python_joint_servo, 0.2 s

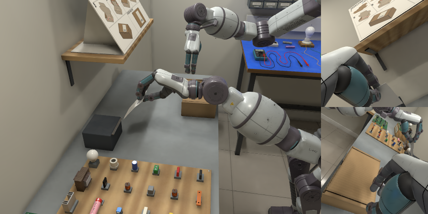R joints 52 36 -30 102 76 -87 -44, 643 -145 936, -1 0 -100, 11 99 -1, 26, tips 22 35 153, 30 81 154, 6 81 154. L joints 26 11 -4 112 -3 -34 16, 788 230 990, 76 -1 -65, -65 -3 -76, 0, tips 21 -47 152, 29 -64 154, 6 -65 154. Torso joints 514. Base. Camera 580 1011 1467, 16 -82 -55, -98 -18 -1
right.servo_j([0.911, 0.622, -0.527, 1.789, 1.330, -1.518, -0.766])
right.gripper.move(0.026)
right.move_thumb(0.022, 0.035, 0.153)
right.move_index(0.030, 0.081, 0.154)
right.move_middle(0.006, 0.081, 0.154)
left.servo_j([0.452, 0.194, -0.062, 1.960, -0.060, -0.588, 0.280])
left.gripper.move(0.000)
left.move_thumb(0.021, -0.047, 0.152)
left.move_index(0.029, -0.064, 0.154)
left.move_middle(0.006, -0.065, 0.154)
torso.move(0.514)
base.move(0.000, 0.000, 0.000)

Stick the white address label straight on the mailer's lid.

right.servo_j([0.909, 0.622, -0.527, 1.789, 1.329, -1.517, -0.767])
right.move_thumb(0.021, 0.035, 0.153)
right.move_middle(0.005, 0.081, 0.155)
left.servo_j([0.386, 0.158, -0.134, 2.037, -0.277, -0.590, 0.458])
left.move_thumb(0.022, -0.053, 0.150)
left.move_index(0.029, -0.059, 0.152)
left.move_middle(0.006, -0.063, 0.153)
